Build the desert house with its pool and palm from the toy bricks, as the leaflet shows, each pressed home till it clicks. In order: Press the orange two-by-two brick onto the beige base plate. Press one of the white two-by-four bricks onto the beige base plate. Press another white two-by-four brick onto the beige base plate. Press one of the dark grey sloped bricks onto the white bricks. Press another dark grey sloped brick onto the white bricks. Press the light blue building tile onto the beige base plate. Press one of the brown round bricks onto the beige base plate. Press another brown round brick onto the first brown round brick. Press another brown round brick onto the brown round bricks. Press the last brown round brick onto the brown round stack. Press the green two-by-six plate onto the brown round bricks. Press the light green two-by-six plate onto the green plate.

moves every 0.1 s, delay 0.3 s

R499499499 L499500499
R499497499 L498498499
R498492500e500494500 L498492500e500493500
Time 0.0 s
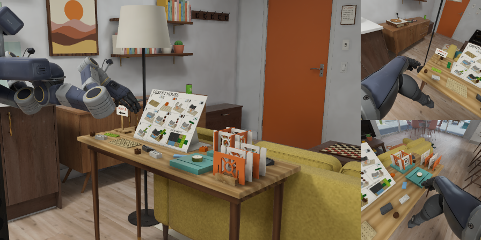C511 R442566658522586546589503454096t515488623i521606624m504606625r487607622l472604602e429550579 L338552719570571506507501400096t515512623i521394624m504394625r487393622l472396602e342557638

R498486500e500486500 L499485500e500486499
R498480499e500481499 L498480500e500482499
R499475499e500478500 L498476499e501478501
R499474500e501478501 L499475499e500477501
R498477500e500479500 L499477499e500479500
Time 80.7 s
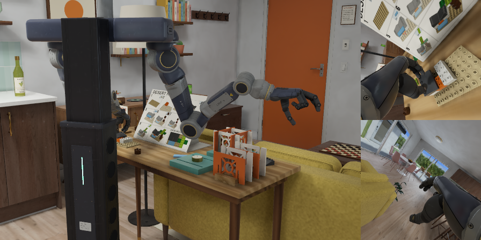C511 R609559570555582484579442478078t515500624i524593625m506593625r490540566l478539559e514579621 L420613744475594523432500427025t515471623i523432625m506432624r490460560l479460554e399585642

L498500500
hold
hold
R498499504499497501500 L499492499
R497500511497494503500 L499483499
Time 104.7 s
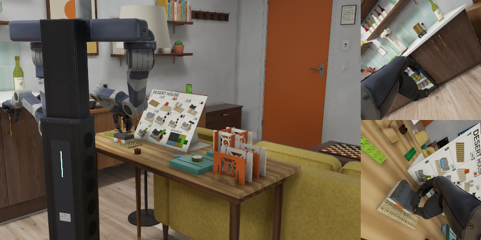C511 R426611737526594477567500574034t516522625i524571625m507572626r490540566l478539559e449567672 L282594731469590532562544436047t515484624i524423626m506422626r490460566l479461559e363587644

hold
R500500500
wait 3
R502496498503499502500t499494499i500506500m500506500
R503493498506497503500
R505490497508495505500t500495500
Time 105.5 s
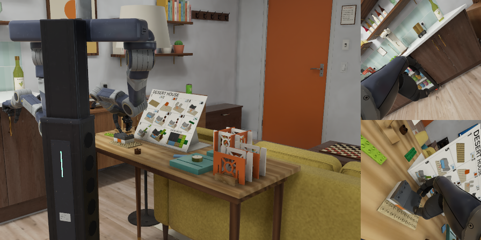C511 R425611737526594476567500574034t516522625i524571625m507571625r490540566l478539559e449567673 L282594731469590532562544436047t515484624i524423626m506422626r490460566l479461559e363587644

R507487496510494506500
R509485496512493507500
R510484496513492507500
R511483496513491506500
R512482496513490505500
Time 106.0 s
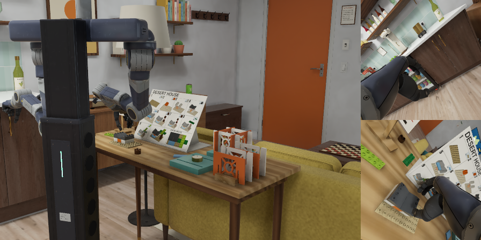C511 R427607737520597489563496578046t515516624i524577625m507577625r490540566l478539559e455573667 L282594731469590532562544436047t515484624i524423626m506422626r490460566l479461559e363587644

R515481496512490504500
R517480496512489503500
R520478496511488502500
R523476496510487500500
R526476497509486498500
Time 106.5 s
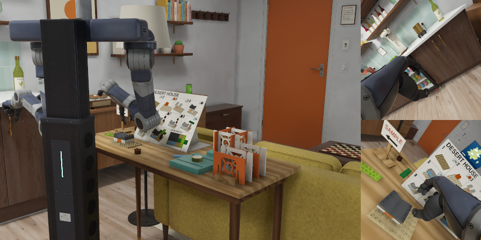C511 R433597736509598515549482585046t515516624i524577625m507577625r490540566l478539559e465581652 L282594731469590532562544436047t515484624i524423626m506422626r490460566l479461559e363587644

R529476497507485496500
R532477496506485495500
R534480496505486495500
R531485497505487496500
R527490497505489497500
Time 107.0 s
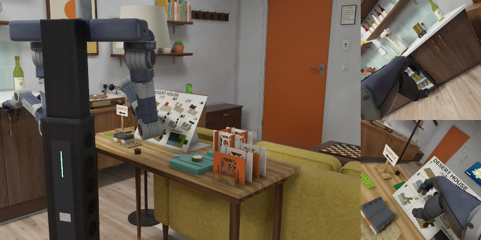C511 R446584736503594534526467591046t515516624i524577625m507577625r490540566l478539559e469586635 L282594731469590532562544436047t515484624i524423626m506422626r490460566l479461559e363587644

R520495497505492498500
R513498498504495499500
R507499498
hold
hold
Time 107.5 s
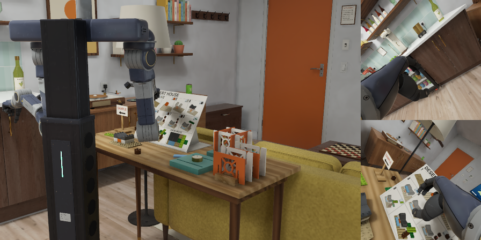C511 R461577735501590543503457590046t515516624i524577625m507577625r490540566l478539559e467587626 L282594731469590532562544436047t515484624i524423626m506422626r490460566l479461559e363587644

hold
B500502498
B499506491
B499513482
B498521473
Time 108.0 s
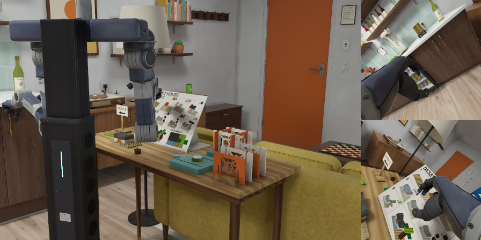C511 R462577735500590545502455590046t515516624i524577625m507577625r490540566l478539559e466587625 L282594731469590532562544436047t515484624i524423626m506422626r490460566l479461559e363587644

B497528463
B497534455
B497540447
B497545440
B497549434
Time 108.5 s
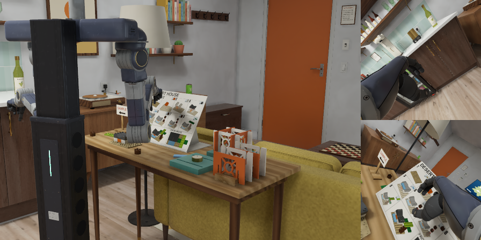C511 R464577731505590544510456589046t515516624i524577625m507577625r490540566l478539559e458587622 L284594745472589535555545430047t515484624i524423626m506422626r490460566l479461559e357587649

B498553429
B498556425
B497558422
B497560420
B497560420
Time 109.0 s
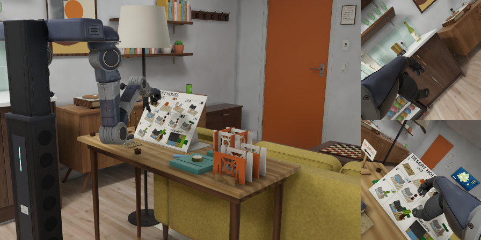C511 R464577720515590542532455584046t515516624i524577625m507577625r490540566l478539559e434587616 L293594778481589540537545418047t515484624i524423626m506422626r490460566l479461559e341587667

B498559420
B498558422
B497556425
B497553429
B497549434
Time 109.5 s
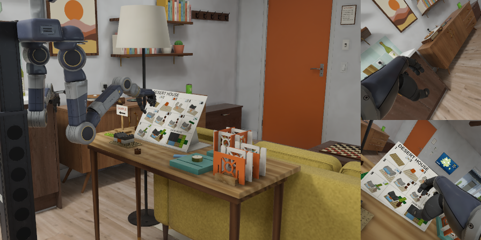C511 R461576708527590535555455570046t515516624i524577625m507577625r490540566l478539559e401587618 L315594815494590544510544411047t515484624i524423626m506422626r490460566l479461559e328587693

B497545440
B497540447
B498534455
B498527464
B498520472
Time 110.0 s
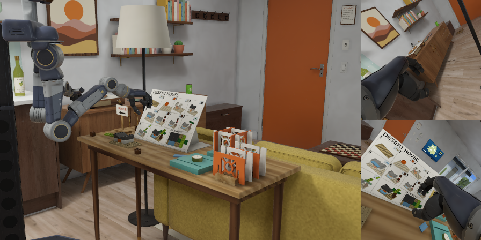C511 R455577699535590527571456554046t515516624i524577625m507577625r490540566l478539559e374587627 L341594839506590544488544411047t515484624i524423626m506422626r490460566l479461559e323587719

B498513481
B499506491
hold
hold
hold
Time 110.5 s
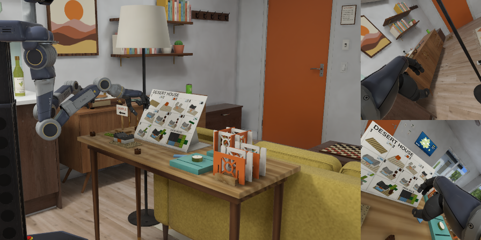C511 R453577695538590523577456546046t515516624i524577625m507577625r490540566l478539559e362587634 L355594847510590543478544413047t515484624i524423626m506422626r490460566l479461559e323587732

hold
hold
hold
hold
hold
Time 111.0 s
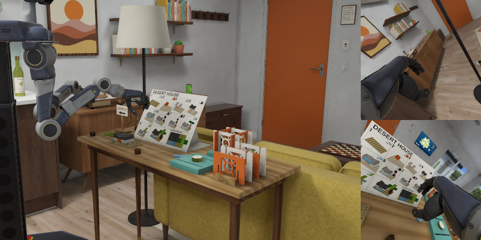C511 R453577695538590523577456546046t515516624i524577625m507577625r490540566l478539559e362587634 L355594847510590543478544413047t515484624i524423626m506422626r490460566l479461559e323587732

Rt500499500i499503501m500498500
Rt499492501i497511502m499485492
Rt500482501i496517501m498474477
Rt500476499i495522498m499472460
Rt500480497i494517497m501482459
Ri495511497m501493478
Rm501498493
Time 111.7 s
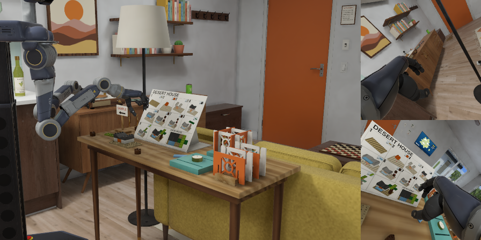C511 R453577695538590523577456546052t515507626i522588627m505561615r490540566l478539559e362587634 L355594847511590543478544413047t515484624i524423626m506422626r490460566l479461559e323587732

Rm500500497
hold
hold
Rm500500499
hold
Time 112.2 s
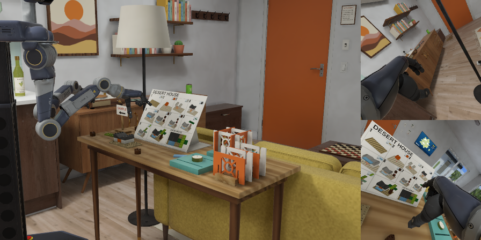C511 R453577695538590523577456546071t515488623i515604624m506543578r490540566l478539559e361587634 L355594847511590543478544413047t515484624i524423626m506422626r490460566l479461559e323587732

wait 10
R501500499t501502501i500499500
R509500496501502501500t501515502i500491501
R519502491502505502500t500516502i500488501
R529507487502509502500t500505501i500498500r500500499
R536513485503511501500t500510501i500492501m500500498r500500498l501501499
R540519484503512500500t500502499i500500499m501500500r500500499l501500500
R541524483503514499500t500500499i500500499m500500501r500500501
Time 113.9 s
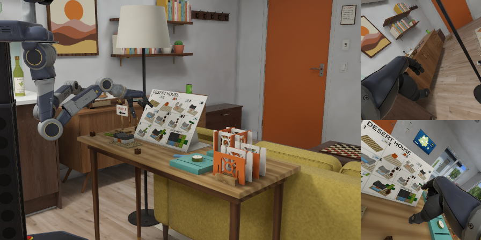C511 R457577694537590523579456543054t515500625i515594627m506543574r490540566l478539559e365587634 L354594847511590543478544413047t515484624i524423626m506422626r490460566l479461559e323587732

R540528483503514501500t500498499m500500501r500500501l500500501
R538532484502514503500i500501500
R536533486501514507500t500512500i500490501m500500498r500500498l500500499
R533533488500513511500t500501500i500498500m500500499r500501500l501500500
R528530489498511514500t500506500i500497500r500500499l500500499
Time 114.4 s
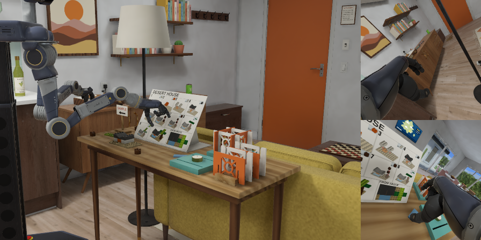C511 R479589685540590518588457520051t515502624i515593626m506543575r490540566l479539559e373585634 L355594847511590543478544413047t515484624i524423626m506422626r490460566l479461559e323587732

R522528492497510515500t500510500i500491500m500500497r500500498l500501498
R518525494496509516500t500499500i500501500m500500501r500500501l500500501
R515522495496507516500t500492500i500505499r500500501
R512518496496506514500
R509515497497505511500i500503499
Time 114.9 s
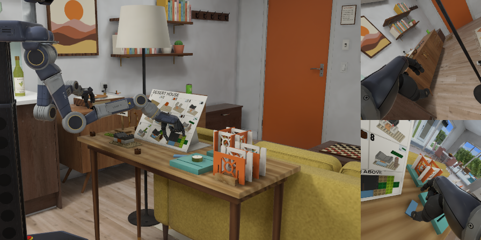C511 R495607679523597509597477500038t515511625i515586626m506544573r490540565l479539558e390580637 L355594847510590543478544413047t515484624i524423626m506422626r490460566l479461559e323587732

R505511498497504508500
R503507498498502506500
R501503499499501503500
hold
hold
